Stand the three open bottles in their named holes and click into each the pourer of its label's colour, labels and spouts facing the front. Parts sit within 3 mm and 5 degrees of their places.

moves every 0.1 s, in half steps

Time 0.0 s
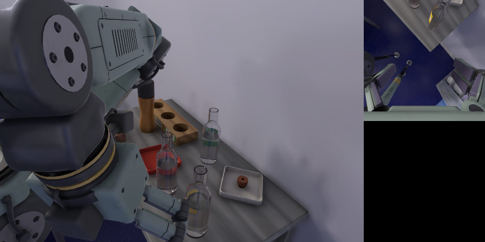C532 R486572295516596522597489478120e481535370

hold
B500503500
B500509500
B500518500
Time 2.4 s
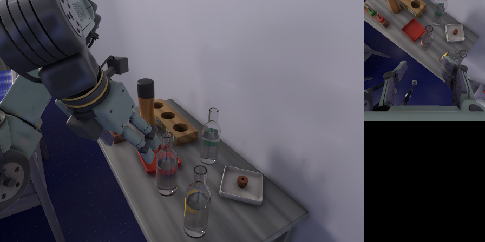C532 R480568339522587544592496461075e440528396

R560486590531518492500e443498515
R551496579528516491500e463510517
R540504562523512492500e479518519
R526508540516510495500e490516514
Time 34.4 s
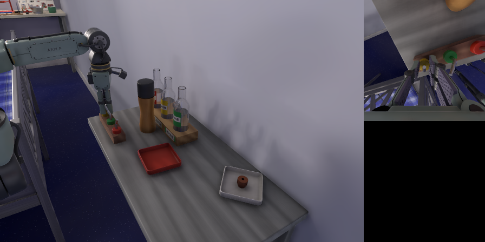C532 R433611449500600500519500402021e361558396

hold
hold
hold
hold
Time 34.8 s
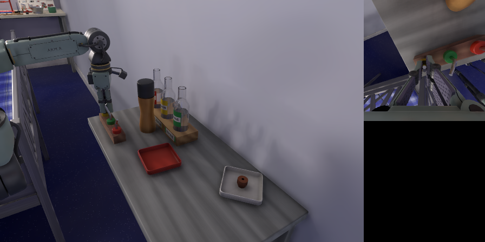C532 R433611449500600500519500402007e361558396

hold
hold
hold
hold
R500484500
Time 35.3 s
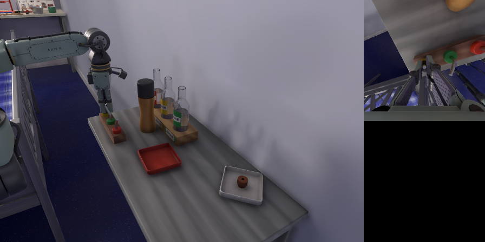C532 R433611449500600500519500402007e361558396

R500466500500502500500
R500452500500514500500
R503446501500530500500
R511444510500546500500
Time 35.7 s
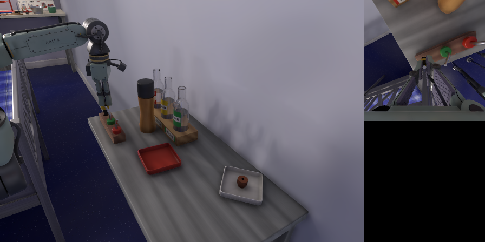C532 R434602449500600500508500400007e362555396

R521446517500556500500e531482515
R528448525500564500500e540484522
R531446530500568500500e548486526
R535446532500570500500e553488527
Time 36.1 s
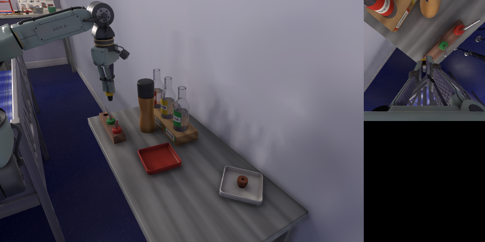C532 R439591454500600499464499407007e370552400

R535450532503566501500e555486526
R538450530503568501500e556486523
R541450523500568500500e558482520
R548450515500570500500
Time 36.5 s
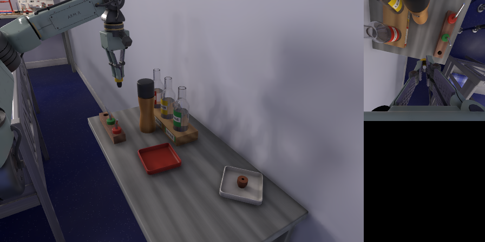C532 R447580460500600499424500435007e382549405

R549452506502568499500
R550454496502570499500
R552460488500568500500
R556464480501568502500e548482505
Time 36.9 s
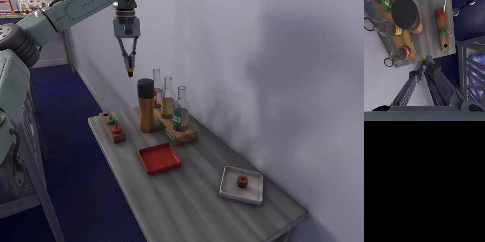C532 R457570459500600499402500480007e393547408

R555466474501568502500e544482502
R554468470500568500500e538484499
R554472470499568498500e537482498
R556476469500568500500e538480497
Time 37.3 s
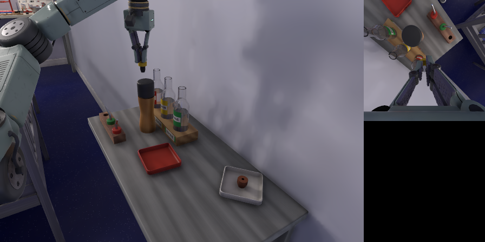C532 R469563453500600500404500529007e402542408

R557480470500566500500e540482496
R559490474500566500500e542490499
R560498478499564498500e542498502
R555510486499560498500e539508506
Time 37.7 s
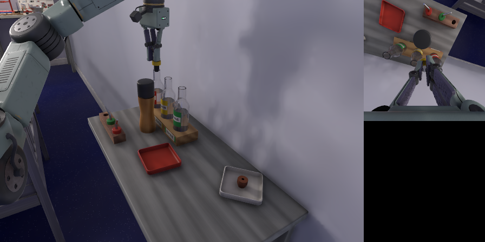C532 R482561448500600500429500571007e412540408

R545514492500548500500e534512504
R534514497502532499500
R522510498502514499500
R512504500
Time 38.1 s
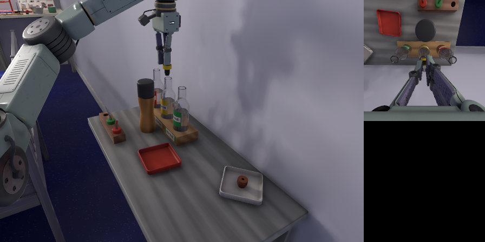C532 R489564446500600500449500586007e417542409

R503502501
hold
hold
R500506500
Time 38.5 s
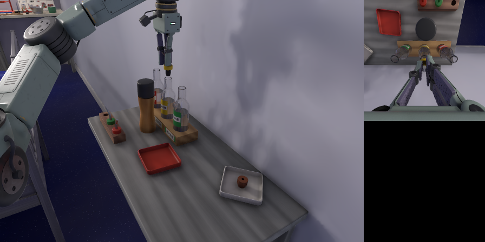C532 R489564447500600500449500586007e417542409

R500514500
R500524500
R500530500
R500530500
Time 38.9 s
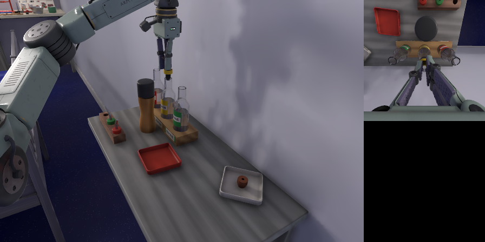C532 R489568447500600500449500586007e416545410

R500528500
R500528500
R500528500e491508504
R500532500
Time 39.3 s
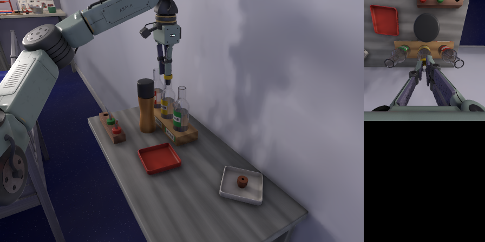C532 R489572446501600501449500586007e414547411

R501540502
R501544502
hold
R502530503
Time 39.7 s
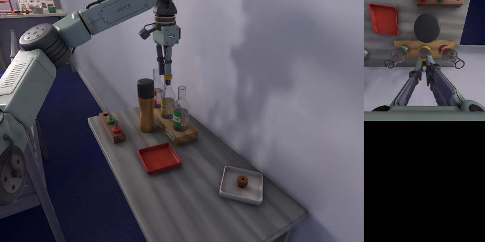C532 R489572446502600502449499586007e413547411

R500516504
R501504502
R500494500
R502492499
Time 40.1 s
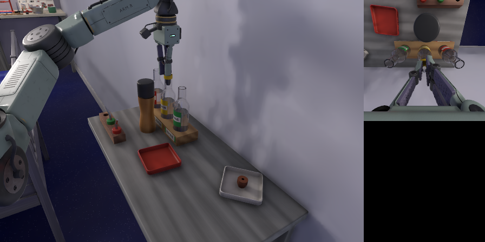C532 R489572446500600500449500586007e414547411

hold
hold
hold
R498498501
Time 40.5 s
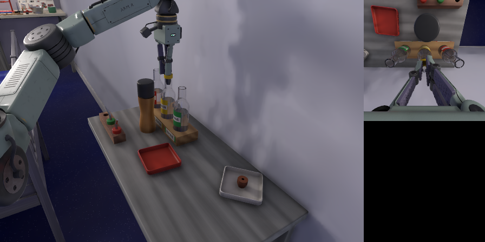C532 R490572446500600500449500586007e415547411

R498500501500500500519
hold
hold
hold
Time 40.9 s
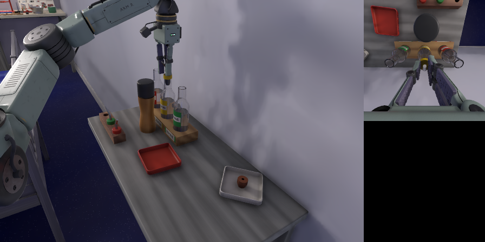C532 R489572447500600500449500586020e415547411

hold
hold
hold
hold
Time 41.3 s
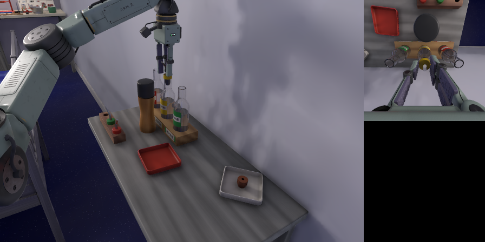C532 R489572447500600500449500586026e415547411

R486492490500500500504
R469482482e468488495
R453474476500498500500e451484491
R443476475500490500500e443486489
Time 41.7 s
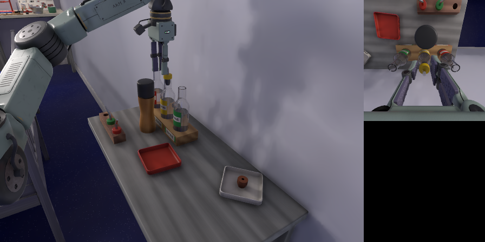C532 R484569443500600500448500586030e409545410

R429486479498468501500e430492488
R419496486498448501500e423494483
R412504490498438501500e414496477
R412512493500436500500e414500474
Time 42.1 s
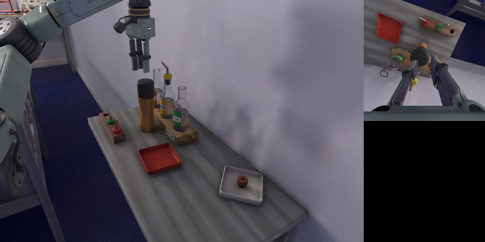C532 R468567440500600500424500565030e392543406

R418518487499438498500e418502472
R424526478497436499500e419504467
R438536464498438501500e428504466
R461544454498442501500e439502468
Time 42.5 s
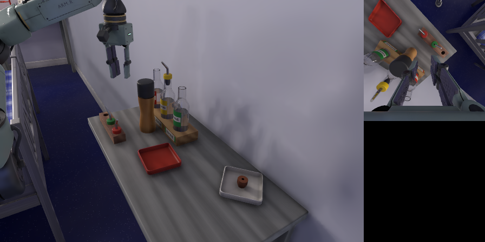C532 R452573435500600500403500525030e375544399

R479552445498440501500e449498469
R492556441498438501500
R500562441498438501500
R502562451499442498500e474514489
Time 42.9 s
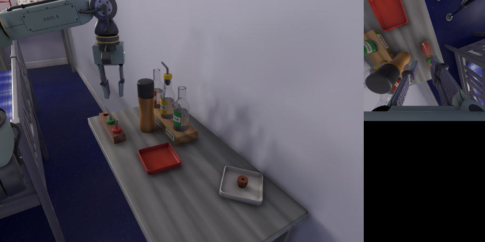C532 R449585423500600500402500480030e366543394

R501560468499448498500e483532504
R502554484499456498500
R501542494500472500500
R502526499500488500500
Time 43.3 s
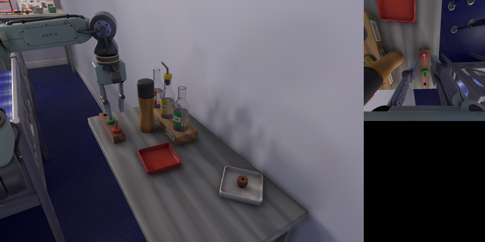C532 R449596419500600500413500451030e363548394

R500512500
hold
hold
R500500500
R500504500
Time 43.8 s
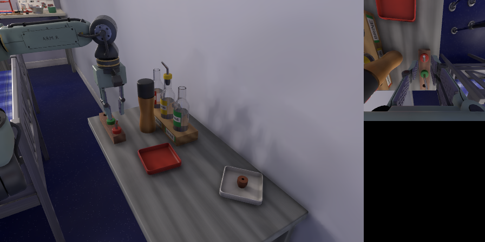C532 R449597419500600500413500450030e363549394

R500524500500498500500
R500546500
R500558500
R500556500500500500492
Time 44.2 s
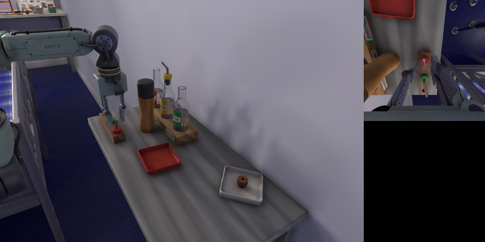C532 R449605419500600500414500450030e362553395

R500540500
R500524500
hold
R500502500
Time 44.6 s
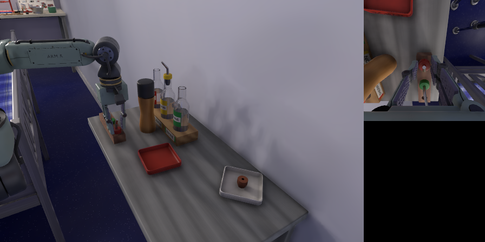C532 R449611419500600500414500450028e362556396

R500500500500500500472
hold
hold
hold
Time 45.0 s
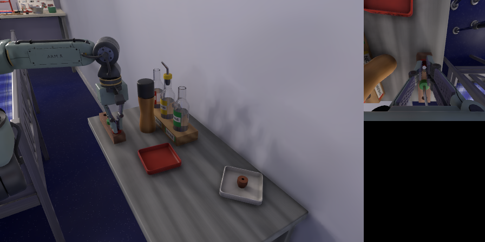C532 R450611419500600500414500450008e362556396

hold
hold
hold
hold
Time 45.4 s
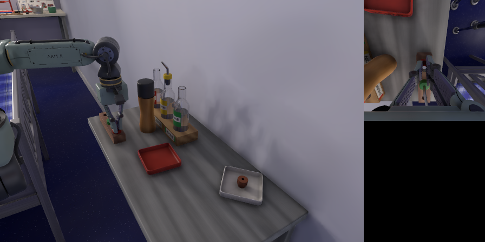C532 R449611419500600500414500450007e362556396

R500484500e502486496
R500468500e503478493
R500452500500508500500
R500442504500522500500
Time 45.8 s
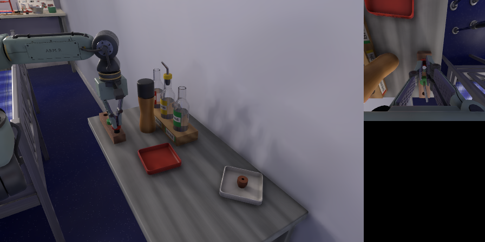C532 R450606419500600500413500451007e362553395

R504436524500536500500
R509436547498548501500
R512436566498558501500e540492524
R515434574501562502500
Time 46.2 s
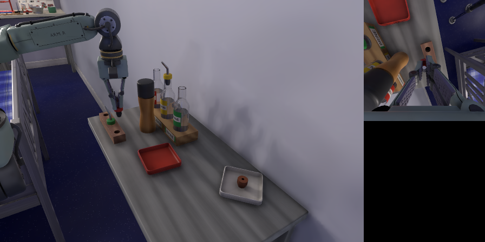C532 R451592427500600499402500482007e368551398

R517432577503564501500
R521436577503564501500
R529440574502562499500
R537440571502562499500e578480525
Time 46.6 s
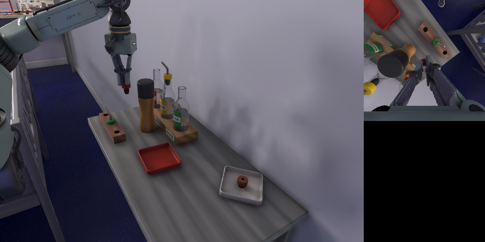C532 R455578443500600499404501528007e381550405

R552440566503564501500e593474523
R564446561503564501500e603474519
R571454559503564501500e612476515
R571460559503560501500e616472503
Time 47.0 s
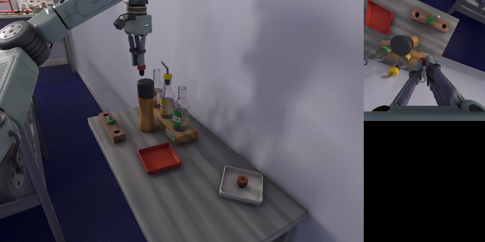C532 R468566456500600498427501568007e402545409

R557474551504548500500e599478498
R539488539504534500500e569488496
R524500530503520501500e544496495
R514506522503508501500
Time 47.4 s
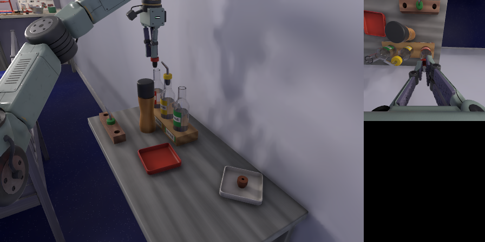C532 R477563465500600499447501585007e419541408

R508506512
hold
hold
R500500500500502500500
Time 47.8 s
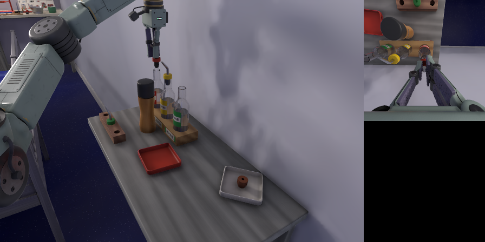C532 R478564466500600500448500586007e421542408

hold
R500502500500500500500
hold
hold
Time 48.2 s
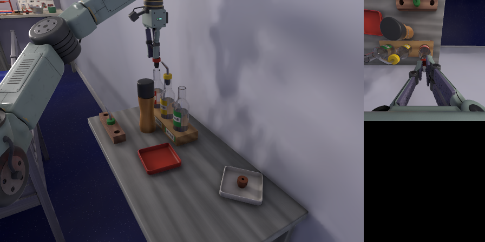C532 R478564467500600500449500586007e421542408

R500506500
R500514500
R498522501
R498528501
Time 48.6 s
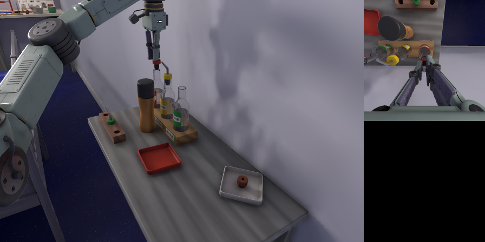C532 R478567467500600500449500586007e419543409

R500530500
R502528499
R500528500
R500528500
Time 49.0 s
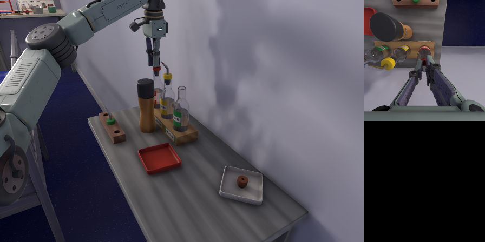C532 R478572467500600500449500586007e416547411

R500532500
R501540502
R500544504
hold
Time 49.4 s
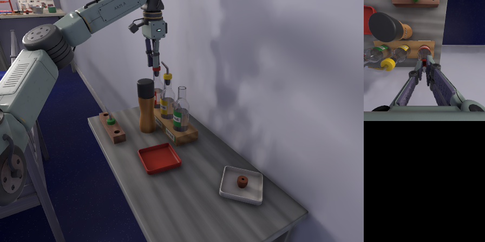C532 R478572466501600502449499586007e415547411

R502530503
R500516504
R499504503e507494496
R498494501e508488495
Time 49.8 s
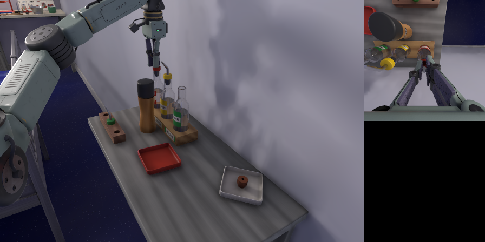C532 R478572467501600500449500586007e416547411

R499492498
hold
hold
hold
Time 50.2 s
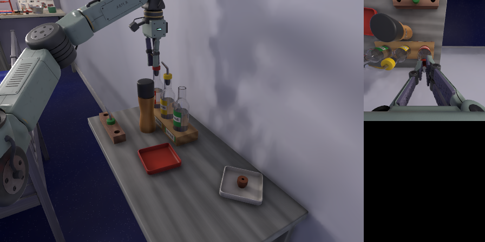C532 R478572466500600500449500586007e416546410

R500498500
R500500500500500500519
hold
hold
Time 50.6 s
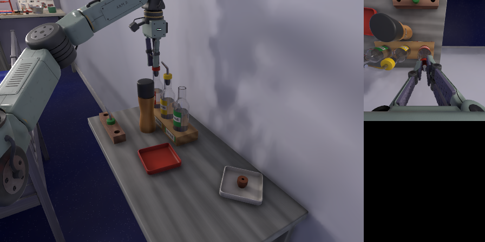C532 R478572467500600500449500586012e416546410

hold
hold
hold
hold
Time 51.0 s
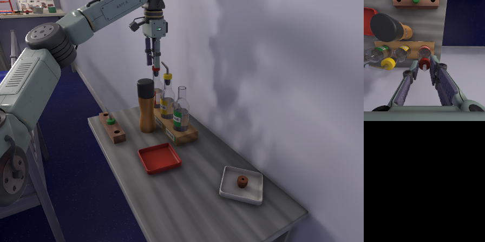C532 R478572466500600500449500586026e416546410

hold
R486492493500500500504
R469482482
R455476474500502500500
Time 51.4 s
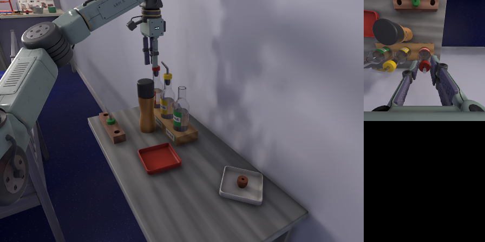C532 R475570465500600500449500586030e413545410

R447480473500508500500
R429498475500528500500e418502491
R412516474499550498500e400512489
R405528475497562499500e393514479
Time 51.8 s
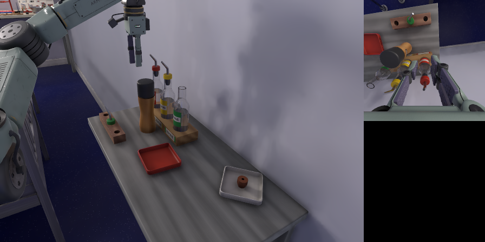C532 R460569459500600501466499594030e395546408

R407536474498564501500e399512473
R417542468498560501500e407518470
R430546457498560501500e411512462
R455546446498556501500e428512466
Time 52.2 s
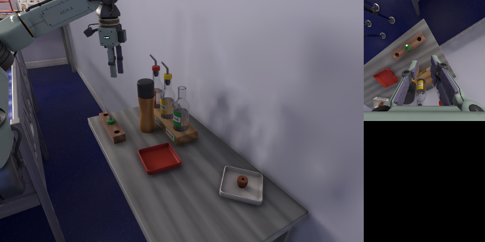C532 R443578452500600501511499599030e375549401

R478546436498554501500e442518473
R490554430498556501500e448512472
R494560432498556501500e455516474
R496556453497546499500e468526487
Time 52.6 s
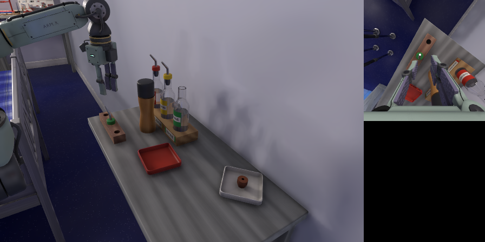C532 R439589438500600501549499587030e363552395

R500548478497532499500e483532499
R501536494497520499500e492524503
R500524500500510500500
R500512500
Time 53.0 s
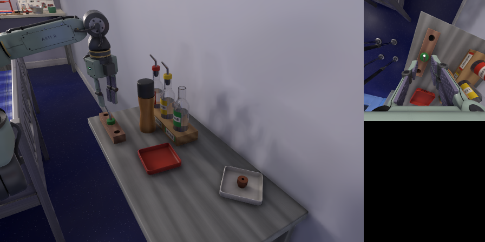C532 R439597436500600500563500577030e361557395

hold
hold
R500500500
R500504500
R500524500
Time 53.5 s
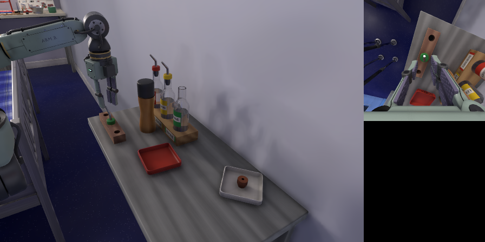C532 R439598435500600500563500577030e360557395

R500546500
R498558501
R500554500500500500492e494522502
R500540500
